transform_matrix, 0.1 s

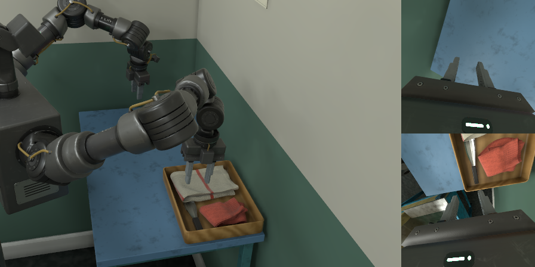R 419 -406 198, -10 3 -99, 93 -35 -11, 46. L 593 242 147, 4 20 -98, -8 -98 -21, 40. Base. Camera -232 -1230 969, 53 67 -51, 80 -59 6
right matrix: 0.355 0.929 -0.103 0.419 0.935 -0.354 0.033 -0.406 -0.006 -0.108 -0.994 0.198; gripper: 0.046
left matrix: 0.996 -0.078 0.039 0.593 -0.084 -0.975 0.204 0.242 0.023 -0.207 -0.978 0.147; gripper: 0.040
base: 0.000 0.000 0.000

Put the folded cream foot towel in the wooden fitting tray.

done
